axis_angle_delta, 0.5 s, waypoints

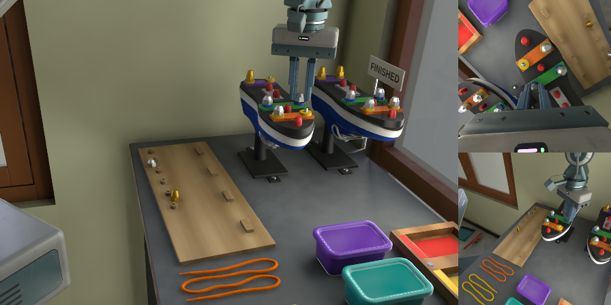R 652 -205 954, 1 -1 -100, -31 95 -2, 15. Base. Camera -107 -527 1229, 76 47 -44, 54 -84 3

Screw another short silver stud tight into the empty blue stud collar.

position: -0.1 0.0 0.0; rotation: 0.00 0.00 1.00 19.7; gripper: 3.0
base: 0.0 0.0 0.0
